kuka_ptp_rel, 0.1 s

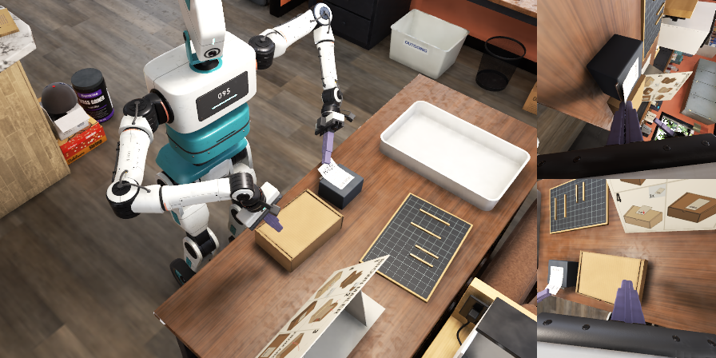R joints 90 44 -85 98 -83 72 54, 511 -112 190, 13 38 -92, 2 -93 -38, 0. L joints 79 97 -125 122 19 22 -27, 378 255 102, 60 -71 -37, 57 5 82, 0. Torso joints 396. Base. Camera 1129 -709 1408, -48 44 -76, 68 74 0

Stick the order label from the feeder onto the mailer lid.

R: PTP_REL {A1 -0.44, A2 0.09, A3 -0.20, A4 0.07, A5 -0.32, A6 -0.46, A7 -0.12}
R: GRIP(0.3)
L: PTP_REL {A1 -11.06, A2 0.92, A3 10.41, A4 0.53, A5 3.67, A6 0.89, A7 -2.81}
L: GRIP(3.3)
SET_torso({t1 4.2})
